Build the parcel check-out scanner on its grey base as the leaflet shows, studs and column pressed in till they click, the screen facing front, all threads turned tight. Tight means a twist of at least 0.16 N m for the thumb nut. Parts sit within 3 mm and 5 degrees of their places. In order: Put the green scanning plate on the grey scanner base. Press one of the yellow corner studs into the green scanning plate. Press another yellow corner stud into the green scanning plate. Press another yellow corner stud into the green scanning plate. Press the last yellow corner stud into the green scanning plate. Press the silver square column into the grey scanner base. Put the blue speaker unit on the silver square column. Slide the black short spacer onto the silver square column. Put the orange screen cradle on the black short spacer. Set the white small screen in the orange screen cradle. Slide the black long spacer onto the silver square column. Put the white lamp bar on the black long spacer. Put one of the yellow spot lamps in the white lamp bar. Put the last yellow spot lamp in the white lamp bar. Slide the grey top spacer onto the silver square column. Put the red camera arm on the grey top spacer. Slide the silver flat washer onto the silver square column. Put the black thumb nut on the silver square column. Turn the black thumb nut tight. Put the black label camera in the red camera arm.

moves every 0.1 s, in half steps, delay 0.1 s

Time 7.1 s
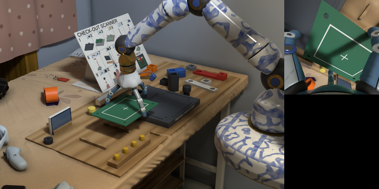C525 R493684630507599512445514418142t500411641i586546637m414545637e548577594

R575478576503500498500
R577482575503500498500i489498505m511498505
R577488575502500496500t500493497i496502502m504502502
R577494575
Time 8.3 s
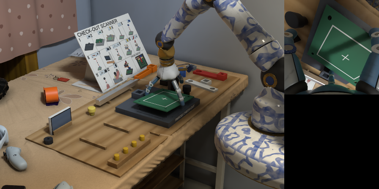C525 R530691665511598516445519419142t500405639i586549636m414549636e563574610

R500500500i488497506m512498506
Ri487497506m513497506
Rm513497507
Ri486497507m514497507
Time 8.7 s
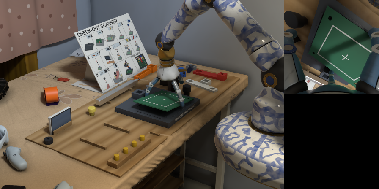C525 R530691665511598516444519419142t500405639i585548637m414549636e563575611

Rm515497507
Ri485497507m516496507
Ri484497507
Ri483497508m517496508
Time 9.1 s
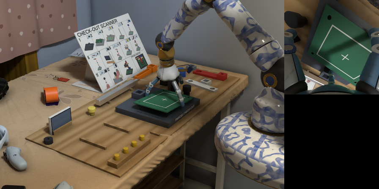C525 R530691665511598516444519419142t500405639i586548637m415548637e563575611

hold
Ri482496508m518497508
Rm519497508
Ri481496509
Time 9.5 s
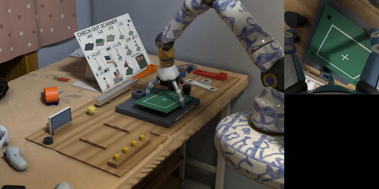C525 R530691665511598516444519419142t500405639i585548637m415548637e563575611

Ri480496509m520497509
Ri479496509
Rm521497509
R500502500502498499500i478496509m522496509
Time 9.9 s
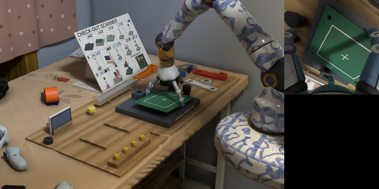C525 R530691665511598516444519419142t500405639i585548637m415548637e563575611

R499506498m523496509
R499510498503500498500i477496509
R499510498505500497500m524496509
R500508500505498497500i476496510
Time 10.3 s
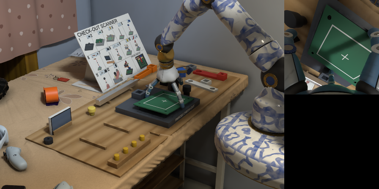C525 R530693665512598518445521419142t500405639i585548637m415548637e562576610

R501504502504498500500i475496510m525497510
R503502501502500499500
Ri474496510m526497510
R500500500500500500500i473495510
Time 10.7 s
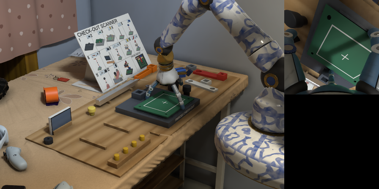C525 R530694665513597520446524419142t500405639i585548637m415548637e560576609

Rm527496510
Ri472495510m528496510
Rm524496508
Rm520496507
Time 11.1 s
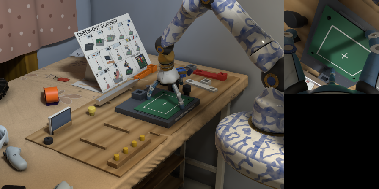C525 R530693665512597520446524419142t500405639i579547640m423548641e560576609

Rm517496506
Ri482496507m516496506
Ri483496507m515496506
Ri484497506m514496505
Ri485497506m512496505
Ri487497506m511496505
Ri488497505m510496504
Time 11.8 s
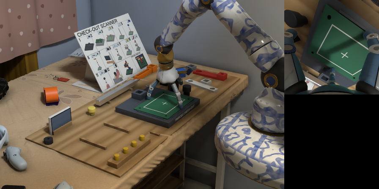C525 R530693665512597519446523419142t500405639i576547642m423547641e561576609

Ri489497505m509496504
Ri490498504m508496503
Ri492498503m507497503
Ri493498503m506497503
Ri494498503m505497503
Ri495498502m504497502
Ri496499502m503497502
Ri497499501m502498501
Ri498499501m501498501
Ri499499501m500498501
Ri500499500m499499500
Ri501500500m498499500
Ri502500500
Ri503501499m497499499
Ri503501499m496499499
Ri504501498m496500499
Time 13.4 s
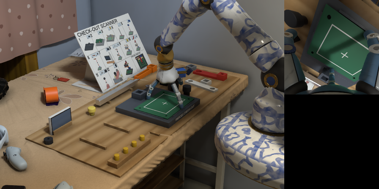C525 R530693665513597519446523419142t500405639i578547641m421546640e560576609

Ri504501498m497500499
Ri504501498m499501499
Ri503501498
Rm501501499
Rm501501500
hold
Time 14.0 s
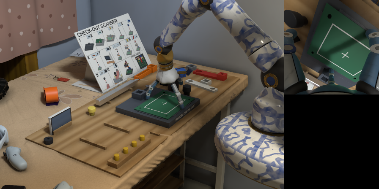C525 R530694665513597519446524419142t500405639i582547639m417547638e560576609

R502502499
hold
Ri502501499
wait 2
Ri501501500
Ri500501500
Ri499501500
Ri498501501
Ri497500501
hold
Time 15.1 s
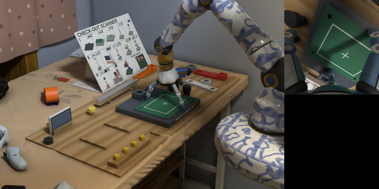C525 R530694665513597520446524419142t500405639i584548637m417547638e560576609

Rt500498499i498501500m500501499
Rt500493494i504504496m494505494
Rt500490492i508506493m490507491
Ri509506492m491505493
Ri505503497m496502498
Ri502501499
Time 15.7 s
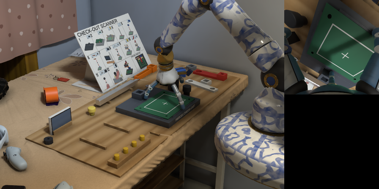C525 R530694665513597520446524419142t500396631i589553633m411552633e560576609

Ri501500500
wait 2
R500498500
R500494500
R500488500
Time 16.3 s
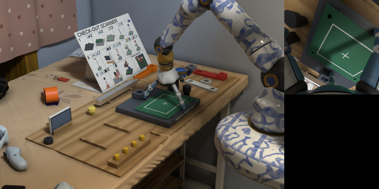C525 R530694665513597520446524419142t500395630i592553632m408553632e560576609

R500482500
R500478500
R502476499
R500472496
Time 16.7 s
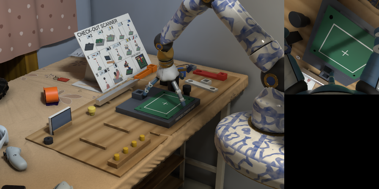C525 R530690665513597520446524419142t500395630i592553632m408553632e561574608

R496470489498498501500t500504503i499499501m501499501
R491470477497496499500t500509507i494496504m507496504
R489470469497494499500t500512510i490494507m510494507
R486474460496492500500t500511509i491495507m509494507
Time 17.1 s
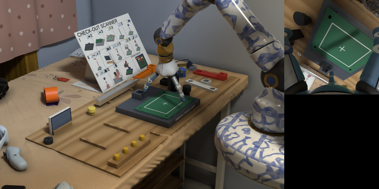C525 R529684662512597520448523418142t500401635i588551634m412551634e563571606

R484480454496492500500t500511507i492495506m509494507
R482486450496492500500t500512507i490494508m510494508
R480488447494490501500t500511504i488493507m510494507
R483490447493490500500i488493506m510494505
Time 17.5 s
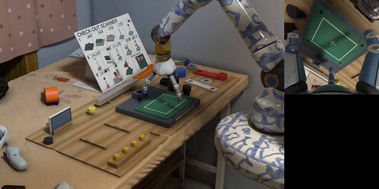C525 R525680652511598518453521414142t500415645i578545643m423544643e565566601

R484492449493490500500t500505501i488493503m512494503
R481494448494490501500i491495501m509495501
R483494447494490501500t500503500i490494500m510495500
R483494447494488501500t500505500i491495500m509495500
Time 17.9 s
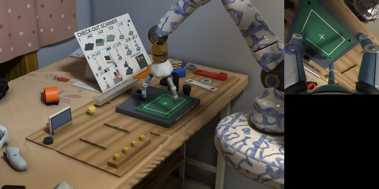C525 R521678641509599515459517410133t500422647i563536647m437537647e565564597

R483496447494488501500t500509500i491495500m509495500
R481496448494488501500t500510500i491495500m509495500
R481496448494488501500t500509500i491495500m509495500
R483498447494490501500t500508500i491495500m509495500
